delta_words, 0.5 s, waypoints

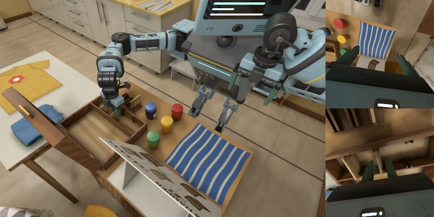R -223 693 591, -1 100 0, 78 1 -62, 30. L 290 411 438, 0 100 0, 79 0 -62, 110. Base. Camera 757, 1 75 67, 100 -2 0

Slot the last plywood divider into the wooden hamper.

R right 5 up 29 away 5 tipaway 0 L right 0 B500500500
